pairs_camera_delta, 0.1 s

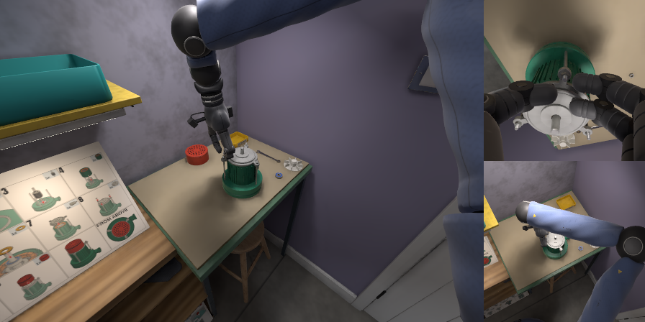R -56 -28 639, 13 77 62, -40 -53 75, 14, tips 0 -19 159, 15 18 160, -15 17 160. Base. Head -8 36. Camera 535, 0 -80 -60

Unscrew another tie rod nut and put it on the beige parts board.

position x=+0 y=+5 z=+2 rotation rx=+0.4 ry=+3.6 rz=+2.7 grip=-1 thumb thumb_x=+0 thumb_y=+0 thumb_z=+0 index index_x=+0 index_y=+0 index_z=+0 middle middle_x=+0 middle_y=+0 middle_z=+0 | base forward=+0 left=+0 turn_left=+0.0 | head pan=+0.1 tilt=+0.0
